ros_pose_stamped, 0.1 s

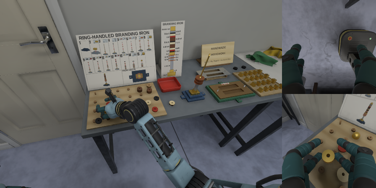R 536 70 842, 65 55 -53, 65 -76 0, 32, tips 19 -24 131, 19 24 131, -19 19 132, -19 -23 132. L 251 370 788, 0 0 -100, 0 -100 0, 112, tips 19 66 131, 19 -66 131, -19 -66 131, -19 66 131. Base. Head -12 45. Camera 132 -15 1302, 69 -15 -71, -21 -98 0
right_pose: {position: {x: 0.5364, y: 0.0696, z: 0.8418}, orientation: {x: -0.819, y: -0.303, z: -0.457, w: 0.169}}
right_gripper: {position: 0.0321}
right_thumb: {thumb_x: 0.0186, thumb_y: -0.0241, thumb_z: 0.1310}
right_index: {index_x: 0.0186, index_y: 0.0241, index_z: 0.1312}
right_middle: {middle_x: -0.0186, middle_y: 0.0193, middle_z: 0.1321}
right_ring: {ring_x: -0.0186, ring_y: -0.0227, ring_z: 0.1324}
left_pose: {position: {x: 0.2508, y: 0.3701, z: 0.7883}, orientation: {x: 1.000, y: 0.000, z: -0.001, w: 0.001}}
left_gripper: {position: 0.1117}
left_thumb: {thumb_x: 0.0186, thumb_y: 0.0661, thumb_z: 0.1310}
left_index: {index_x: 0.0186, index_y: -0.0661, index_z: 0.1310}
left_middle: {middle_x: -0.0186, middle_y: -0.0661, middle_z: 0.1310}
left_ring: {ring_x: -0.0186, ring_y: 0.0661, ring_z: 0.1310}
base: {forward: 0.0000, left: 0.0000, turn_left: 0.000}
head: {pan: -0.208, tilt: 0.784}

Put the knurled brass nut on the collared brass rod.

right_pose: {position: {x: 0.5361, y: 0.0697, z: 0.8482}, orientation: {x: -0.819, y: -0.303, z: -0.457, w: 0.169}}
right_gripper: {position: 0.0324}
right_index: {index_x: 0.0186, index_y: 0.0240, index_z: 0.1312}
right_middle: {middle_x: -0.0186, middle_y: 0.0146, middle_z: 0.1310}
right_ring: {ring_x: -0.0226, ring_y: -0.0190, ring_z: 0.1315}
left_pose: {position: {x: 0.2509, y: 0.3700, z: 0.7883}, orientation: {x: 1.000, y: 0.000, z: 0.000, w: 0.001}}
